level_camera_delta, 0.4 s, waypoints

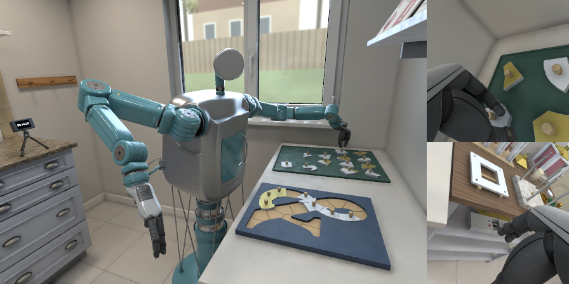R -171 405 545, -4 100 3, 49 5 -87, 96, tips 15 -12 123, 21 106 124, 4 106 125. L 714 449 1352, 0 100 -1, -88 -1 -48, 9, tips 15 -29 125, 15 -64 125, 6 -43 74. Base. Camera 527, -1 28 96, 100 4 0

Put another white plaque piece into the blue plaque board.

R500500500 L529513563501473500501t500500500i500500500m500500500 B500500500
